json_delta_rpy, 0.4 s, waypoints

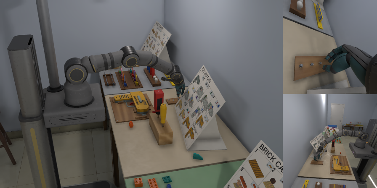R 652 192 53, 0 0 -100, 71 70 0, 18, tips 13 24 105, 20 54 105, 5 54 106. Base. Camera 91 -1343 901, 18 87 -46, 98 -21 -1

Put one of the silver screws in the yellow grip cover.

{"arm": {"position": {"x": -5.7, "y": 5.1, "z": -29.9}, "thumb": {"thumb_x": 0.2, "thumb_y": 0.5, "thumb_z": 0.4}, "index": {"index_x": 0.0, "index_y": 0.2, "index_z": 0.0}, "middle": {"middle_x": 0.0, "middle_y": -0.1, "middle_z": 0.0}}, "base": {"forward": 0.0, "left": 0.2, "turn_left": 0.0}}
